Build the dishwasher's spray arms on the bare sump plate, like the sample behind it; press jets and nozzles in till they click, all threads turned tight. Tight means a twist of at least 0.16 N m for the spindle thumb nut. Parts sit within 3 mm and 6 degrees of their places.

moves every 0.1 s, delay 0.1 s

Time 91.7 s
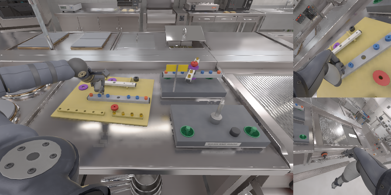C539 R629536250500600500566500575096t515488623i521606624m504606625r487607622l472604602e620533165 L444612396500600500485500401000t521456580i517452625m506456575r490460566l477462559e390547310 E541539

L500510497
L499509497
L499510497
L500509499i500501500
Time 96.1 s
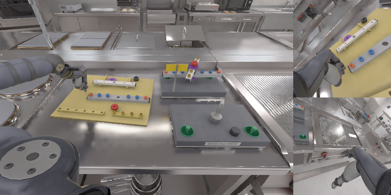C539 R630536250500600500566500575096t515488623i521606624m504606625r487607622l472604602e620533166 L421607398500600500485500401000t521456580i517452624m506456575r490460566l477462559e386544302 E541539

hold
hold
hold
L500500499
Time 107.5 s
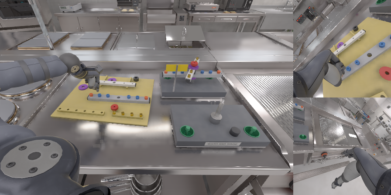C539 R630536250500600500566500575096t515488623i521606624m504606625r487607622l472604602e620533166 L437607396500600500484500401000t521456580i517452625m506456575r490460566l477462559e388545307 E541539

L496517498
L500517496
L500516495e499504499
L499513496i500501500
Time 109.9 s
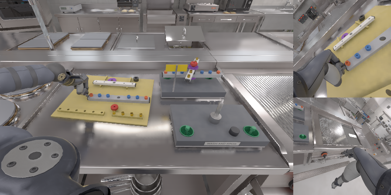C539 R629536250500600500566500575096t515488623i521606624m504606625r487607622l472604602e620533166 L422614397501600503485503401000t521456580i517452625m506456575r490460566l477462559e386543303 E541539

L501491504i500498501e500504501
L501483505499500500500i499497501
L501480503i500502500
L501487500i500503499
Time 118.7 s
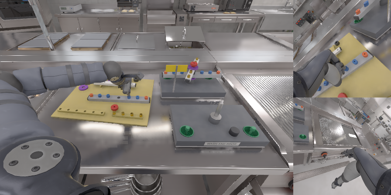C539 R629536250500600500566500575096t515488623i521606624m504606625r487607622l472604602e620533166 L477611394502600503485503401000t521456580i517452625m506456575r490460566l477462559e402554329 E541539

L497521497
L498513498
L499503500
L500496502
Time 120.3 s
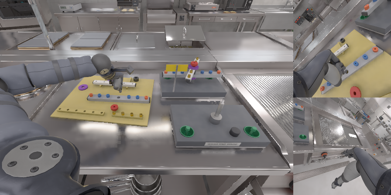C539 R630536250500600500566500575096t515488623i521606624m504606625r487607622l472604602e620533166 L462606394500600500485500401000t521456580i517452625m506456575r490460566l477462559e394549317 E541539

L468509502
L483513500
L494515499
L499514498
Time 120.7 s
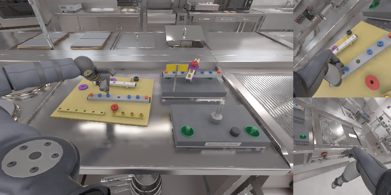C539 R630536250500600500566500575096t515488623i521606624m504606625r487607622l472604602e620533165 L450610395500600500485500401000t521456580i517452625m506456575r490460566l477462559e392547313 E541539

L499517496i500499500
L498520496
L498522496i500499500
Li500498501
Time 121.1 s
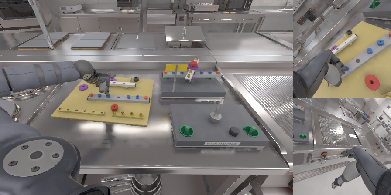C539 R629536250500600500566500575096t515488623i521606624m504606625r487607622l472604602e620533167 L450611396501600503485503401000t521456580i517452624m506456575r490460566l477462559e391547313 E541539

L498521496i499497501
L499513498i500498501
L500503501i500499500
L500496503
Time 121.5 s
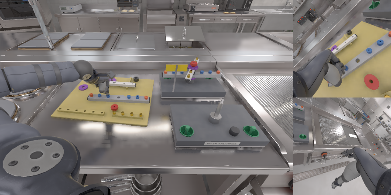C539 R629536250500600500566500575096t515488623i521606624m504606625r487607622l472604602e620533166 L450610396501600502485502401000t521456580i517451625m506456575r490460566l477462559e391547313 E541539

L498490502i500501500
L488486501i500501500
L477489500
L475499501e493497487
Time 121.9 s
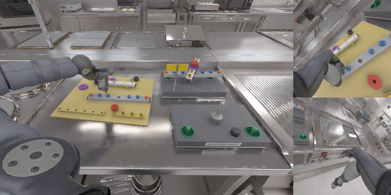C539 R629536250500600500566500575096t515488623i521606624m504606625r487607622l472604602e620533165 L448607395500600500485500401000t521456580i517452625m506456575r490460566l477462559e391546311 E541539

L479510502e495500491
L488515501
L496515499
L499514497
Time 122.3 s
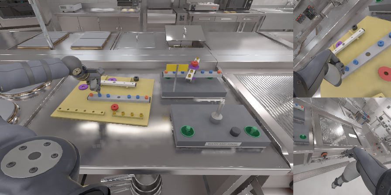C539 R630536250500600500566500575096t515488623i521606624m504606625r487607622l472604602e620533165 L439610396500600500485500401000t521456580i517453624m506456575r490460566l477462559e389545307 E541539

L499516495i500498501
L499518495i500498501
L499521496
hold
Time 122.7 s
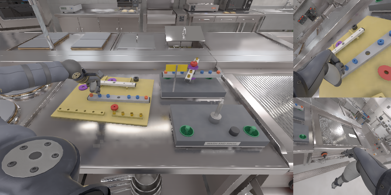C539 R629536250500600500566500575096t515488623i521606624m504606625r487607622l472604602e620533167 L438611397501600503485503401000t521456580i517452625m506456575r490460566l477462559e388545308 E541539

L499520497
L500512499
L501503501i500499500
L501495502
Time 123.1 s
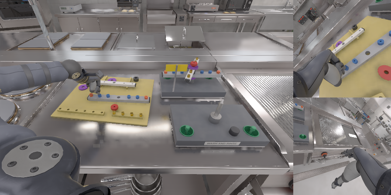C539 R630536250500600500566500575096t515488623i521606624m504606625r487607622l472604602e620533166 L438610396500600502485502401000t521456580i517452625m506456575r490460566l477462559e388545308 E541539

L499489502i500501500
L488487501i499500500
L477490500i500501500
L474500501
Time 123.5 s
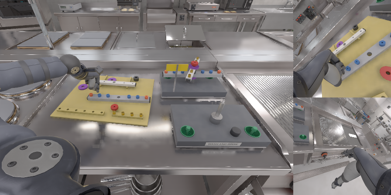C539 R629536250500600500566500575096t515488623i521606624m504606625r487607622l472604602e620533166 L435606396500600500485500401000t521456580i517452625m506456575r490460566l477462559e387543305 E541539

L478509502
L488514501
L497515498
L500514497
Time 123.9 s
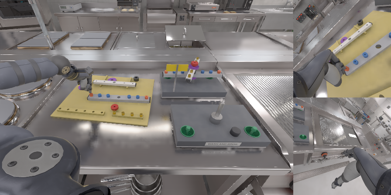C539 R630536250500600500566500575096t515488623i521606624m504606625r487607622l472604602e620533165 L428610396500600500485500401000t521456580i517452625m506456575r490460566l477462559e387543303 E541539

L500516495
L499519495i500499500
L499521497e500504501
L499521497i500499501e500506502
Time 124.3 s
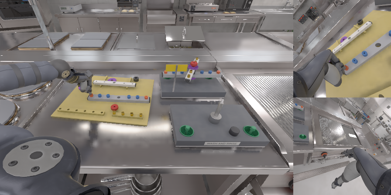C539 R629536250500600500566500575096t515488623i521606624m504606625r487607622l472604602e620533167 L427611397501600503485503401000t521456580i517453624m506456575r490460566l477462559e386543304 E541539

L500519496i500499500e501503503
L500511498i500498501
L501503501i500501500
L501496503i500498501
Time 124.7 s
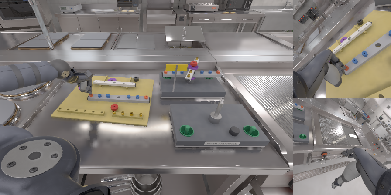C539 R629536250500600500566500575096t515488623i521606624m504606625r487607622l472604602e620533166 L427610397500600502485502401000t521456580i517451625m506456575r490460566l477462559e386543304 E541539

L501489502i499500500
L501489500i500499500
Li500501500
hold
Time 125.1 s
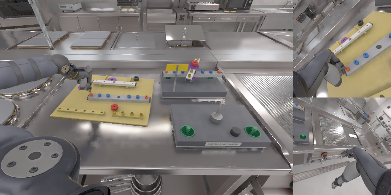C539 R629536250500600500566500575096t515488623i521606624m504606625r487607622l472604602e620533165 L428607397500600500485500401000t521456580i517452625m506456575r490460566l477462559e387543303 E541539

hold
hold
hold
Lt500499502i500497501
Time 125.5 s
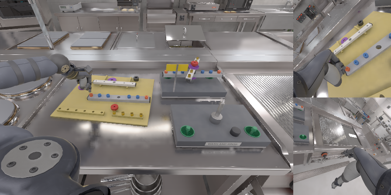C539 R630536250500600500566500575096t515488623i521606624m504606625r487607622l472604602e620533165 L428607397500600500485500401000t521456580i517452625m506456575r490460566l477462559e387543303 E541539

Lt499502518i499483504m500499511
Lt497519538i500463504m499490532l501500500
Lt495542540i504458501m499462546
Lt495552523i505462496m501441536
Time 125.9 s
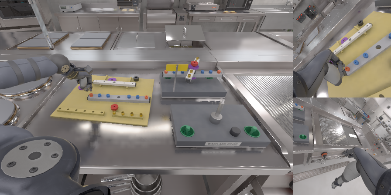C539 R629536250500600500566500575096t515488623i521606624m504606625r487607622l472604602e620533166 L428607397500600500485500401000t520459600i516434629m506456589r490460566l478462559e387543303 E541539

Li506477495m502450516l501499500
Lt499519498m501472502
hold
hold
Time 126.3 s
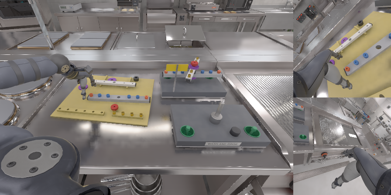C539 R629536250500600500566500575096t515488623i521606624m504606625r487607622l472604602e620533166 L428607397500600500485500401096t515510624i523399626m506396625r490460566l479461559e387543303 E541539

hold
hold
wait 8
L492496510t500492501i501500499m500504500
L483493521t500484501i501508499m500512500
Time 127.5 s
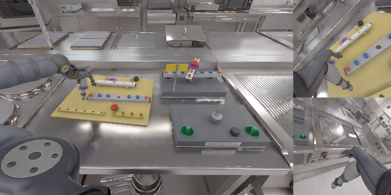C539 R629536250500600500566500575096t515488623i521606624m504606625r487607622l472604602e620533166 L427607397500600500485500401096t515512623i523399626m506394625r490460566l479461559e387543303 E541539

L476497531t500485501i501508499m500513500
L471502538t500487500i500506498m500512500
L469506540t500494500i500509499m500512500
L471509537t500494500i500506500m500505500
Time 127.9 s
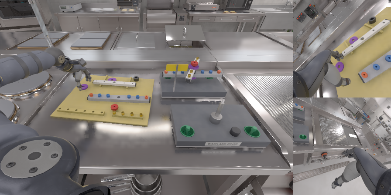C539 R630536250500600500566500575096t515488623i521606624m504606625r487607622l472604602e620533165 L416606412500600499485499401070t515494624i524409625m506409625r490460566l479461559e390546310 E541539

L478512527i500506500m500505500
L486514517t500496500i500502500m500501500
L493509508t500492500i500504500m500504500r500499498l500500499
Lt500499500i500502500m500501500r500499500l500501500
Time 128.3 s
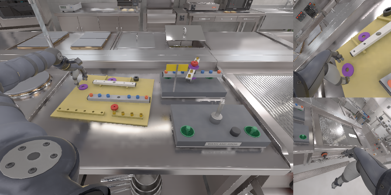C539 R630536250500600500566500575096t515488623i521606624m504606625r487607622l472604602e620533165 L408611422500600499485499401058t515489624i524416625m506415625r490460566l479461559e397551320 E541539

Lt500502500i500501500m500501500r500500501l500500501
Li500499500l500500501
L500502499t500496500i500504500m500504500
L501510499t500495500i500505500m500505500
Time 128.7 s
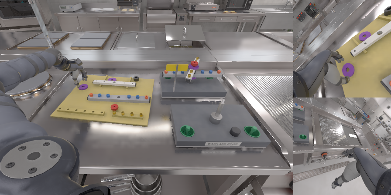C539 R630536250500600500566500575096t515488623i521606624m504606625r487607622l472604602e620533166 L407612423500600500485500401057t515489624i524417625m506416625r490460566l478461560e397551321 E541539

L502517499t500495500i500505500m500505500
L502515500t500496500i500505500m500505500
L500510500t500496500i500505500m500505500
Lt500501500i500499500m500505500
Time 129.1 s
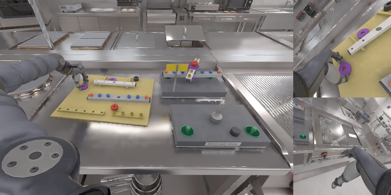C539 R629536250500600500566500575096t515488623i521606624m504606625r487607622l472604602e620533166 L408617422500600500485500401046t515484624i524423625m506424625r490460566l478461560e397552322 E541539

Lt500499500i500501500m501500500
Lt500495500i499503500m500502500r500500498l501500498
Lr500500497l501500497
L500501500m500501500r500500497
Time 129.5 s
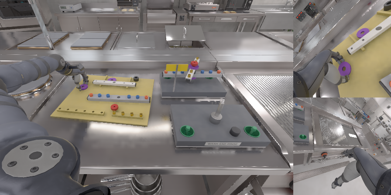C539 R629536250500600500566500575096t515488623i521606624m504606625r487607622l472604602e620533166 L408618422500600500485500401047t515485625i524422625m506424625r490460565l479461559e397552322 E541539

Lt500494499r500500497l500500497
L500501500r500500497
L499500500
L499497500r500499498l500499499
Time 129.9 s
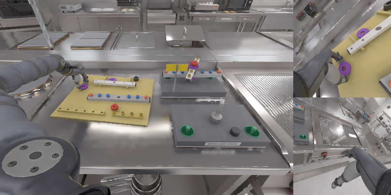C539 R630536250500600500566500575096t515488623i521606624m504606625r487607622l472604602e620533166 L408618422500600500485500401047t515485624i524422626m506424625r490460561l479461555e397552322 E541539

L501493499
L506485497
L513477494500501500500
L527474488500503500500
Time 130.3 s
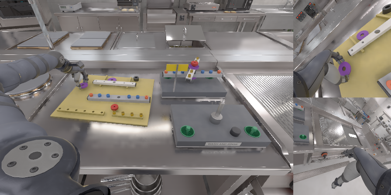C539 R630536250500600500566500575096t515488623i521606624m504606625r487607622l472604602e620533165 L410613421500600500485500401047t515484624i524422626m506423625r490459560l478460555e397551320 E541539

L539476483500503500500
L545480481500504500500e494498492
L545483480500504500500
L546485480500504500500
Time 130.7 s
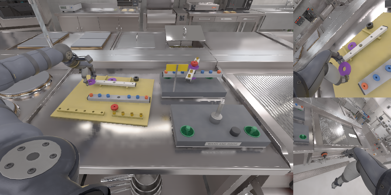C539 R629536250500600500566500575096t515488623i521606624m504606625r487607622l472604602e620533166 L429602413500600500479500402047t515484624i524422626m506423625r490459560l478460555e393549315 E541539

L546486480500504500500
L547486480499505499500
L547487479499505499500
L547488479500505500500
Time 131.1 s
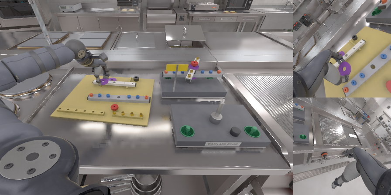C539 R629536250500600500566500575096t515488623i521606624m504606625r487607622l472604602e620533166 L447597405500600500473500404047t515484624i524422626m506423625r490459560l478460555e393549316 E541539

L547489479500505500500
L547489480499504500500
L547489480499505500500
L547489480500505499500
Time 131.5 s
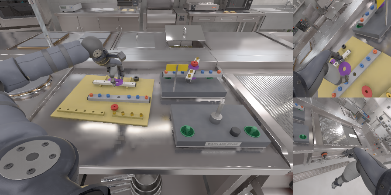C539 R630536250500600500566500575096t515488623i521606624m504606625r487607622l472604602e620533166 L468592396499600500466500406047t515484624i524422626m506423625r490459560l478460555e397550321 E541539

L547489479500505499500
L547490479500505500500
L548490479500505500500
L548491479499505500500e529506525
